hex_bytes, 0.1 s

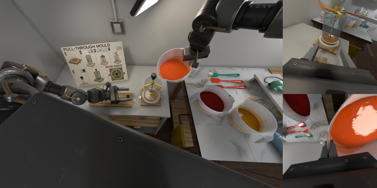R 285 412 454, 26 92 29, -97 26 6, 4. L -86 590 352, 92 31 24, 25 0 -97, 70. Base. Head 21 59. Camera 704, 0 86 51, 100 0 0

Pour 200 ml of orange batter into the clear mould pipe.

80080D7E48217ED7FCFFF8008008008008008005D2800800800800800
